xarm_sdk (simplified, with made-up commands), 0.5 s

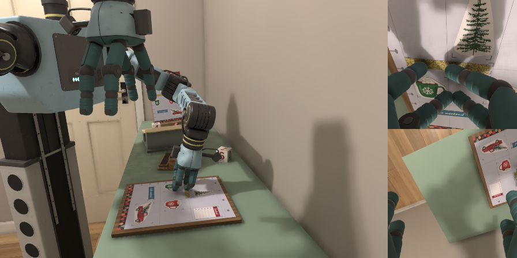R 401 -283 322, 0 0 -100, 0 100 0, 112, tips 19 -66 131, 19 66 131, -19 66 131, -19 -66 131. L 400 -20 29, -29 1 -96, 35 -93 -12, 18, tips 18 0 127, 19 -35 131, -19 -7 131, -19 7 130. Base. Camera 597 -616 367, -24 94 -26, 97 24 -3
right.set_servo_cartesian([400.5, -283.1, 321.7, 180.0, -0.1, 180.0])
right.set_gripper_position(850)
right.move_thumb(18.6, -65.8, 131.2)
right.move_index(18.6, 65.7, 131.2)
right.move_middle(-18.6, 65.7, 131.2)
right.move_ring(-18.6, -65.7, 131.2)
left.set_servo_cartesian([399.6, -20.1, 28.6, -173.1, 15.1, 22.6])
left.set_gripper_position(139)
left.move_thumb(18.0, -0.2, 126.9)
left.move_index(18.6, -34.6, 131.1)
left.move_middle(-18.6, -6.6, 130.6)
left.move_ring(-18.6, 7.4, 130.2)
base.move(0.0, 0.0, 0.0)

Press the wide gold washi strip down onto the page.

right.set_servo_cartesian([400.5, -283.0, 321.9, 180.0, 0.0, 180.0])
left.set_servo_cartesian([409.5, -45.8, 33.1, -175.6, 15.0, 22.0])
left.set_gripper_position(164)
left.move_thumb(18.1, 3.4, 128.9)
left.move_index(18.6, -33.8, 130.8)
left.move_middle(-18.6, -4.5, 130.3)
left.move_ring(-18.6, 4.9, 129.9)
base.move(-0.2, 0.1, 0.0)
